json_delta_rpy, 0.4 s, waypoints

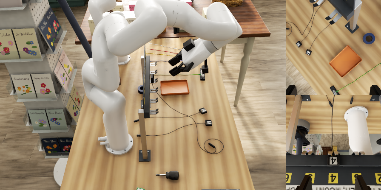R 321 -227 335, -78 6 -62, -7 -100 0, 58. L 321 4 370, -2 -30 -95, -67 71 -21, 89. Camera 190 -1135 1017, 0 74 -67, 100 -5 -6

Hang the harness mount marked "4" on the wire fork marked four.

{"right": {"position": {"x": 0.5, "y": 0.3, "z": -0.2}, "rotation": {"roll": -0.5, "pitch": 0.2, "yaw": 0.0}}, "left": {"position": {"x": -0.1, "y": -0.2, "z": 0.0}, "rotation": {"roll": 0.0, "pitch": 0.0, "yaw": -0.1}}}
